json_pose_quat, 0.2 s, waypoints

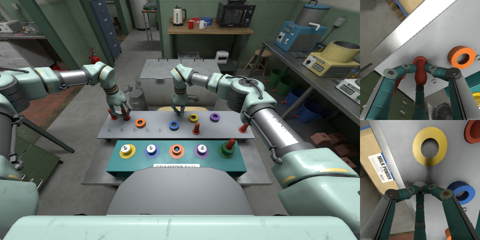R 597 1 98, 0 0 -100, -72 69 0, 7, tips 0 -12 146, 11 6 146, -9 5 146. L 568 319 119, -1 0 -100, -12 -99 1, 19, tips 0 20 146, 14 -8 146, -14 -8 146. Base. Head 0 50. Camera 105 2 619, 64 0 -77, 0 -100 0
{"right": {"position": [0.597, 0.001, 0.098], "rotation": [0.002, 0.392, -0.920, -0.001], "gripper": 0.007, "thumb": [0.000, -0.012, 0.146], "index": [0.011, 0.006, 0.146], "middle": [-0.009, 0.005, 0.146]}, "left": {"position": [0.568, 0.319, 0.119], "rotation": [0.002, 0.998, -0.059, -0.002], "gripper": 0.019, "thumb": [0.000, 0.020, 0.146], "index": [0.014, -0.008, 0.146], "middle": [-0.014, -0.008, 0.146]}, "base": [0.000, 0.000, 0.000], "head": [0.002, 0.873]}

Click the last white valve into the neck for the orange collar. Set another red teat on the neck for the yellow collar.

{"right": {"position": [0.588, 0.001, 0.127], "rotation": [0.000, 0.394, -0.919, 0.000], "gripper": 0.004, "thumb": [0.000, 0.005, 0.137], "index": [-0.010, -0.005, 0.132], "middle": [0.012, -0.007, 0.131]}, "left": {"position": [0.563, 0.318, 0.149], "rotation": [0.001, 0.998, -0.061, -0.002], "gripper": 0.002, "thumb": [0.000, 0.007, 0.141], "index": [0.001, 0.000, 0.138], "middle": [0.002, 0.001, 0.137]}}
